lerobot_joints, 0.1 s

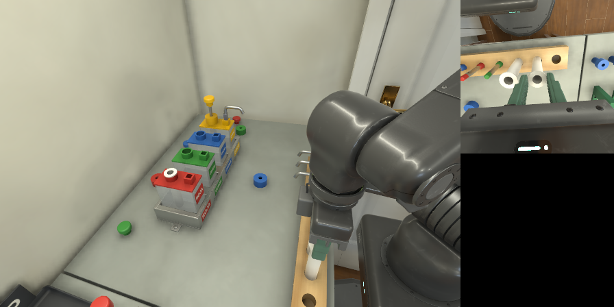R joints -40 2 118 0 60 40, 296 117 139, 0 0 -100, -1 100 0, 31. Torso joints 454. Base. Camera 342 376 516, 29 -74 -61, -95 -32 -7
{"j1.pos": -40.5, "j2.pos": 2.4, "j3.pos": 117.6, "j4.pos": 0.1, "j5.pos": 60.0, "j6.pos": 39.9, "grip.pos": 28, "t1.pos": 453.8, "forward.pos": 0.0, "left.pos": 0.0, "turn_left.pos": 0.0}

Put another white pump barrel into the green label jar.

{"j1.pos": -40.4, "j2.pos": -0.8, "j3.pos": 114.2, "j4.pos": 0.1, "j5.pos": 66.5, "j6.pos": 39.8, "grip.pos": 23, "t1.pos": 453.9, "forward.pos": 0.0, "left.pos": 0.1, "turn_left.pos": 0.0}
